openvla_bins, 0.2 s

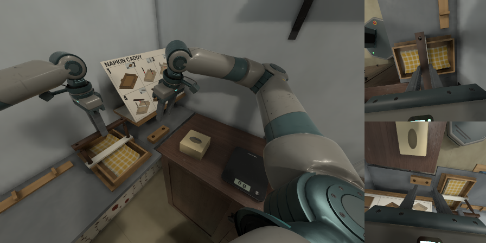R -82 -30 573, -27 62 73, -58 50 -64, 50. L -333 40 539, 0 79 62, -82 -36 45, 25. Base. Camera 529, 0 -78 -62

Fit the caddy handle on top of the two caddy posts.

128 128 128 128 128 128 99 128 131 131 128 128 128 0 128 128 128
